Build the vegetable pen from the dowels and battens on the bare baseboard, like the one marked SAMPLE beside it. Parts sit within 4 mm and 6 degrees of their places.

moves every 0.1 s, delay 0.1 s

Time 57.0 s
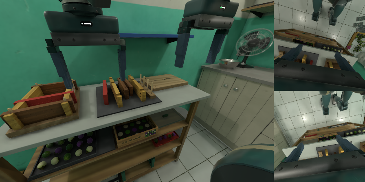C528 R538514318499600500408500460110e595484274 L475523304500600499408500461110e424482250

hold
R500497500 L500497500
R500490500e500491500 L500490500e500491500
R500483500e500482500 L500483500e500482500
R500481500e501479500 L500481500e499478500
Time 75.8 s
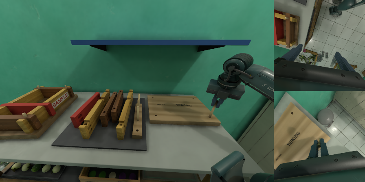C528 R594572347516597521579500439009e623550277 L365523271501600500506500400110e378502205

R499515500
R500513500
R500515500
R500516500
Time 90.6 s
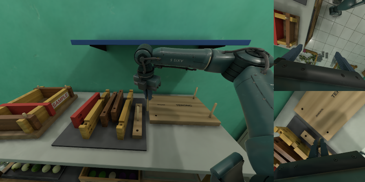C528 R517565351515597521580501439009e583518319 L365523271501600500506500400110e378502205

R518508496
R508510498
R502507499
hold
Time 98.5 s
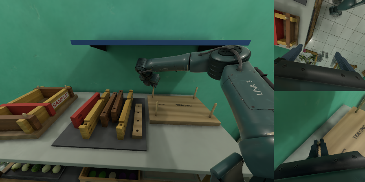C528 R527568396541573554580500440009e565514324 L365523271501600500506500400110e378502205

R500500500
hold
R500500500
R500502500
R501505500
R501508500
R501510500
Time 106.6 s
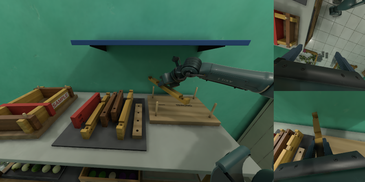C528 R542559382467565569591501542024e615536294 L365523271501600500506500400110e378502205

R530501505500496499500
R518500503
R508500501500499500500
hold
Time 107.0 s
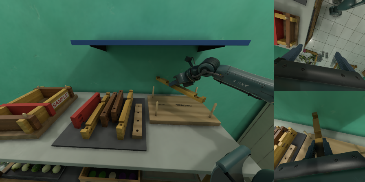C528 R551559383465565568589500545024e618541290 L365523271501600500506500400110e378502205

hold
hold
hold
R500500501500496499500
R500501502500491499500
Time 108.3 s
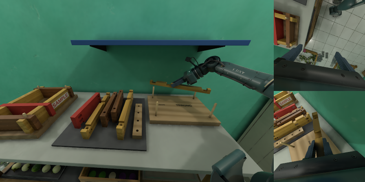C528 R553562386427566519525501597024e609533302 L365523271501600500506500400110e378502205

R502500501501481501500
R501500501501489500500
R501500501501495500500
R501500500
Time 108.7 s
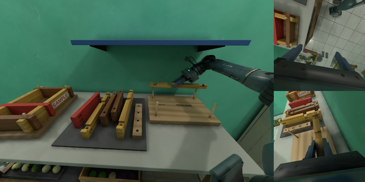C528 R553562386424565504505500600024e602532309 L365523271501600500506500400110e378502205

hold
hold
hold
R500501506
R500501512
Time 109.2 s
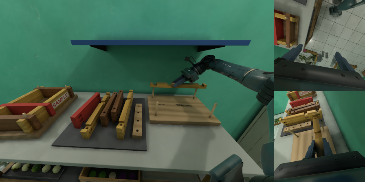C528 R554562387424565504506500600024e601532310 L365523271501600500506500400110e378502205

R499502514
R500502513
R500503508
R500505502
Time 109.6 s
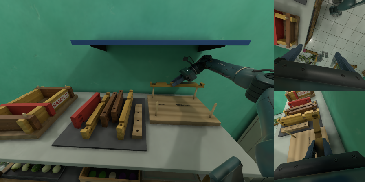C528 R553563392424565504505500600024e596532315 L365523271501600500506500400110e378502205

R500507500
R500508500
R500506500
hold
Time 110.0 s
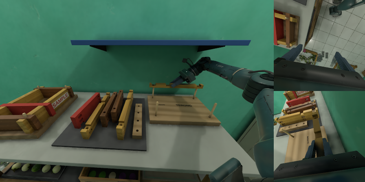C528 R553566392424565504505500600024e596533315 L365523271501600500506500400110e378502205

hold
hold
R501505500
R501512500
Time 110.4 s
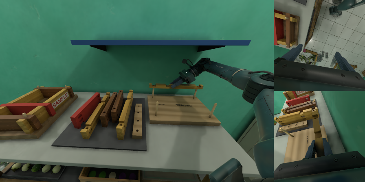C528 R554567392424565504505500600024e596533315 L365523271501600500506500400110e378502205

R501523500
R501532500e500508503
R501535501
R500532501
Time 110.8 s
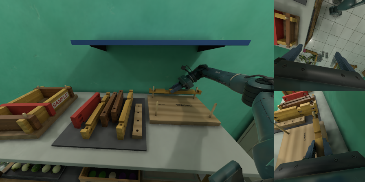C528 R554580392424565504505500600024e596537315 L365523271501600500506500400110e378502205

R500524500
R500515500500500500512
R500506500
hold
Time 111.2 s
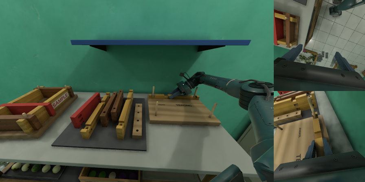C528 R554587392424565504505500600033e596540316 L365523271501600500506500400110e378502205

R500500500
hold
hold
R500494500
R500485500
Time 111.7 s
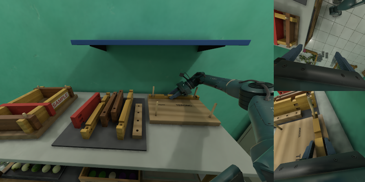C528 R554586392424565504505500600036e596539316 L365523271501600500506500400110e378502205

R499471499500500499503
R498461498500501499500
R492458496499505499500
R484461494499510498500e515482484
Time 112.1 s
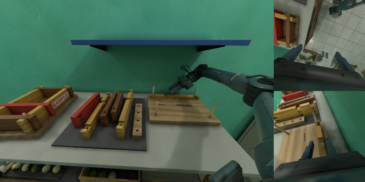C528 R552571392425566507509500600039e598534313 L365523271501600500506500400110e378502205

R474473490499516496500
R467485486499521495500
R463494484498525496500
R460499483497526496500
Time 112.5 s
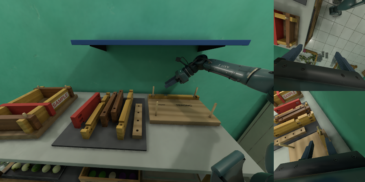C528 R539563387434570527538500592039e607530304 L365523271501600500506500400110e378502205

R459502482497526496500
R460502482497526496500e492479502
R462501483496526496500e485475508
R463501482496527496500e477479516
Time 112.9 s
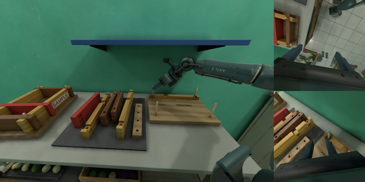C528 R521563379453575546570500572039e604522304 L365523271501600500506500400110e378502205

R462502482496528497500e469482522
R460501481496529498500e458477525
R455501478495531498500e442467525
R453500476494532498500e430465521
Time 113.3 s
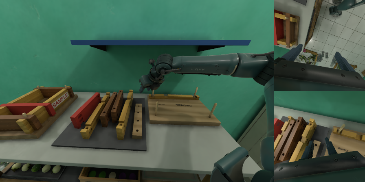C528 R503564369479580556593500536039e585511314 L365523271501600500506500400110e378502205

R457500477494530499500e430472514
R463502480495526500500e439481508
R472506484497519501500
R481510489498513501500
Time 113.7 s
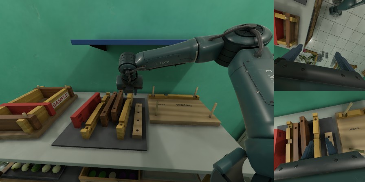C528 R486565361501584554600500498039e559502319 L365523271501600500506500400110e379502205

R491512495498507500500
R497512498
R499508500
hold
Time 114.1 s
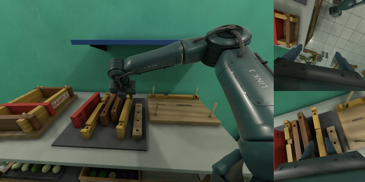C528 R484569359504585552600500492039e554503320 L365523271501600500506500400110e378502205

hold
R500505500
R500511500
R500518500
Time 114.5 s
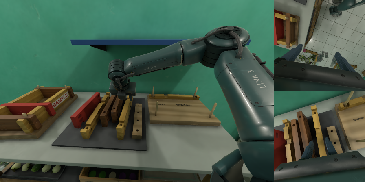C528 R484572359504585552600500492039e554504321 L365523271501600500506500400110e378502205

R500522500
R500520500
R500514500500501500462
R500506500
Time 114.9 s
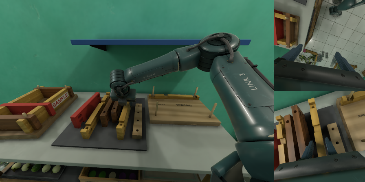C528 R484580359504585552600500491029e552508322 L365523271501600500506500400110e378502205

R500502500
hold
R500499500
R500494500
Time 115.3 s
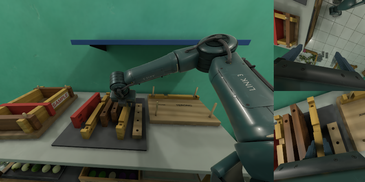C528 R484580359504585552600500491024e552508323 L365523271501600500506500400110e378502205

R500487500
R501474500e505487493
R503463499500499500500e509483490
R510460497500497500500e519485489
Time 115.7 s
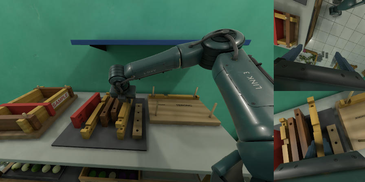C528 R485568359504585552600500493024e554503320 L365523271501600500506500400110e378502205

R519465496500495500500e529490489
R532477493500492500500e542496488
R542489491500489500500
R550498489500487500500
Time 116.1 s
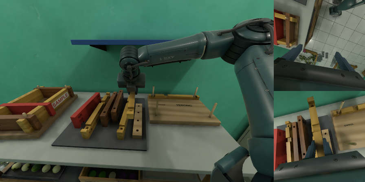C528 R497559356497585553600501504024e573502315 L365523271501600500506500400110e378502205

R555503488500487500500
R556505487500486499500
R556505487500486499500
R555505487499486499500
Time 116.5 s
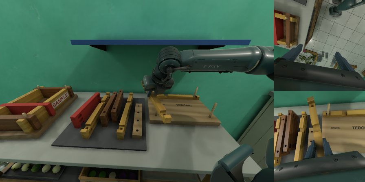C528 R525560350485585551596500528024e602517304 L365523271501600500506500400110e378502205

R554505487499486499500
R547504489500488500500
R539503491500490500500
R527502494500493499500
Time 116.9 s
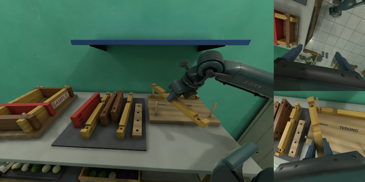C528 R544562346476585548590501544024e618541289 L365523271501600500506500400110e378502205

R517502497500496499500
R508501499
hold
hold
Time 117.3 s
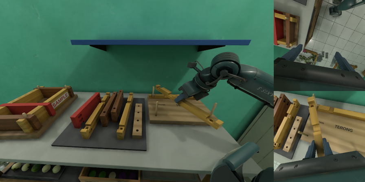C528 R547562345476585547589500546024e620546286 L365523271501600500506500400110e378502205

R501499500499497500500
R502499499500492500500
R503500499500484500500
R505500498500476500500
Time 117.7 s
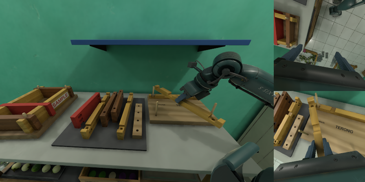C528 R548562345470585543582500557024e621549284 L365523271501600500506500400110e378502205

R507499497500471500500
R507499496500468500500
R508500495500467500500
R509500496500467500500
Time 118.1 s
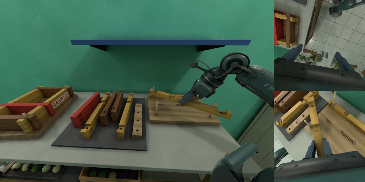C528 R551562343454585525547500588024e621552281 L365523271501600500506500400110e378502205

R509499496500469500500
R507499496501473500500
R505500497501481500500
R504500498500489500500
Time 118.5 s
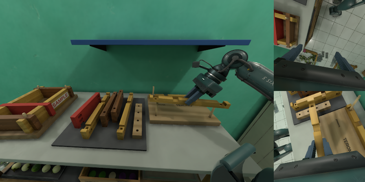C528 R554562342448585505510500599024e621549283 L365523271501600500506500400110e378502205

R502500499500495500500
hold
hold
R503500506
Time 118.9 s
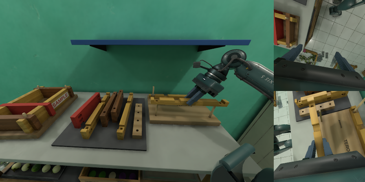C528 R555562341447585503505500600024e621549283 L365523271501600500506500400110e378502205

R505501512500499500500
R506501514
R505501513500500499500
R503502508500500498500
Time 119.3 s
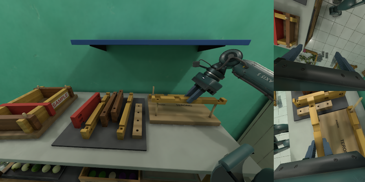C528 R557562347448585502505500600024e620546286 L365523271501600500506500400110e378502205

R501502503500500498500
R500503500500500498500
R500505499500500498500
R500504500
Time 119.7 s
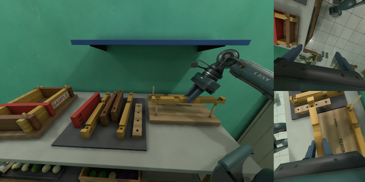C528 R557564347450587502504500600024e620545286 L365523271501600500506500400110e378502205

R501502500
R501503500500500502500
R501505500500500503500
R501504500500500502500
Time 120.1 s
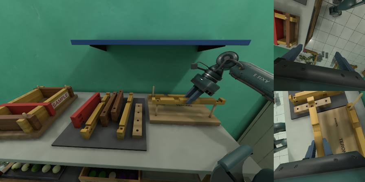C528 R557566348448586502504500600024e620546285 L365523271501600500506500400110e378502205

hold
hold
R500505499
R500512499
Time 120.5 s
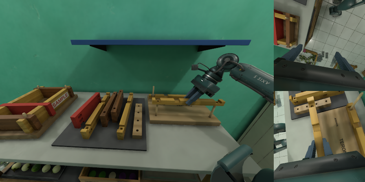C528 R558567347448585502504500600024e620547285 L365523271501600500506500400110e378502205

R500523500
R500532500500500500500e502512492
R500535500e502510493
R500532500e502507493
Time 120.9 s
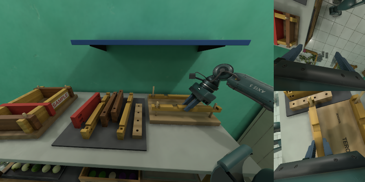C528 R557580347448585502505500600024e621551282 L365523271501600500506500400110e378502205

R500524500e502502495
R500515500500500500513
R500507500500500500500
hold
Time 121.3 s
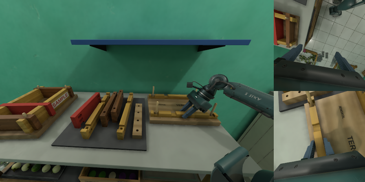C528 R558587347448585503505500600037e622551281 L365523271501600500506500400110e378502205

hold
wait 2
R500494500500500500491
R500486500
R500474500
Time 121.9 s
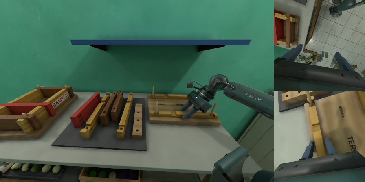C528 R558585347448585503505500600031e622551281 L365523271501600500506500400110e378502205

R499464500500501500500
R493458501500503500500
R486458503500506500500
R475466506500511500500
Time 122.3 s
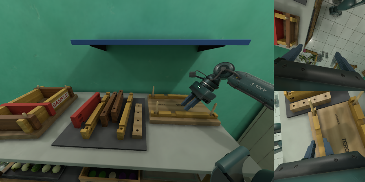C528 R555569348448585505508500600028e620546285 L365523271501600500506500400110e378502205

R464477509500516500500
R454489511500521500500
R447497513499524500500e485472523
R445500514500526500500e479464526
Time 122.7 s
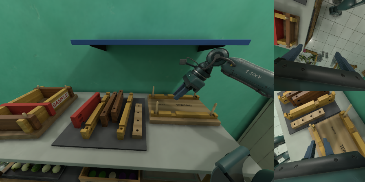C528 R538561352451585518534500594028e615536294 L365523271501600500506500400110e378502205

R445499514500527500500e472461529
R445500513500527500500
R444501514501526501500
R444500514501526501500
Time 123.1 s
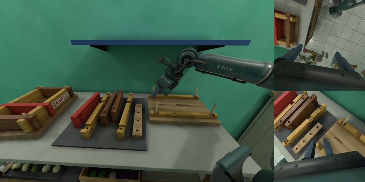C528 R514561358462586535567500574028e599519307 L365523271501600500506500400110e378502205

R445500514500527500500
R445500513500527500500e430465522
R446500513501526500500e426471516
R446500513501526500500e423481511
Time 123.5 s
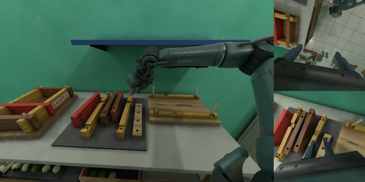C528 R489561363478586547591500542028e569504317 L365523271501600500506500400110e378502205

R447500512501526501500e422490507
R452501510501523501500e429498502
R460503508501519500500
R471511506500514500500
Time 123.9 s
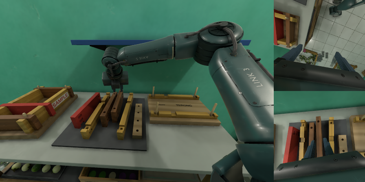C528 R465562368498585552600500504028e538503319 L365523271501600500506500400110e378502205

R481517505500509500500
R491518503501505500500
R497514501
R499508500500500501500
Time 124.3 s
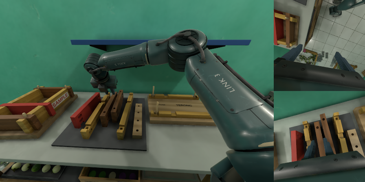C528 R460568369503585553600500495028e529507319 L365523271501600500506500400110e378502205

hold
hold
hold
R500506500
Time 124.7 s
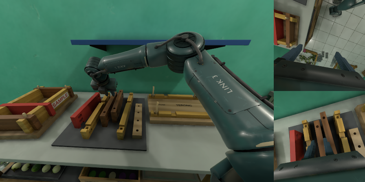C528 R460569369502585552600501495028e530507319 L365523271501600500506500400110e378502205

R500513500
R500519500
R500520500
R500518500
